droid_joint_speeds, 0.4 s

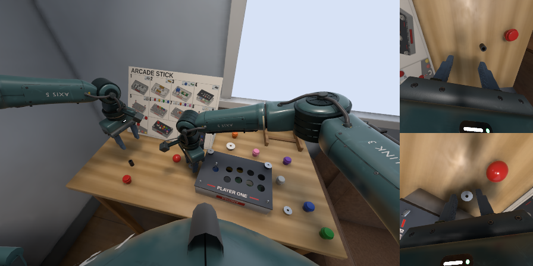R joints 85 4 -107 80 -91 72 -45, 444 43 22, 0 0 -100, 85 53 0, 40. L joints 107 46 -124 91 -78 68 -81, 498 280 91, 0 0 -100, -87 50 0, 54. Torso joints 358. Base. Camera 112 2 511, 72 2 -69, 3 -100 0

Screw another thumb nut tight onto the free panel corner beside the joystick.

[-0.02, -0.01, -0.01, -0.02, -0.01, -0.01, 0.00, 0.90, 0.00, 0.00, 0.00, 0.00, 0.00, 0.00, 0.00, 0.51, 0.000, 0.000, 0.000, 0.000]
